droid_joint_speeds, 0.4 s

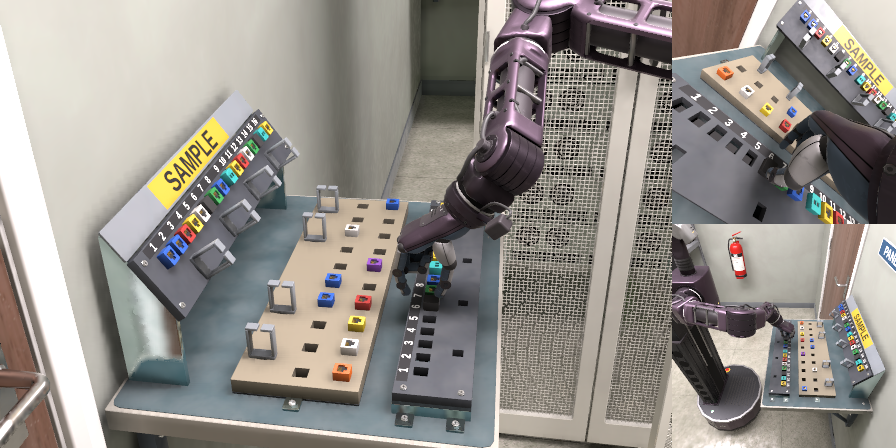R joints 102 28 -120 119 46 -67 105, 483 -40 52, 0 0 -100, 100 2 0, 17, tips 13 19 105, 13 61 106, 6 36 60, -8 34 52, -18 33 47. Torso joints 657. Base. Camera 380 789 597, 22 -85 -47, -97 -23 -5

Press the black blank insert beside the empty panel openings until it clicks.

[-0.11, -0.03, -0.01, -0.16, -0.07, 0.08, -0.05, 0.78, 0.000, 0.000, 0.000, 0.000, 0.000, 0.000, 0.000, -0.001, 0.003, 0.000, 0.000, 0.005, -0.001, 0.001, 0.003, 0.000, 0.000, 0.000, 0.000]
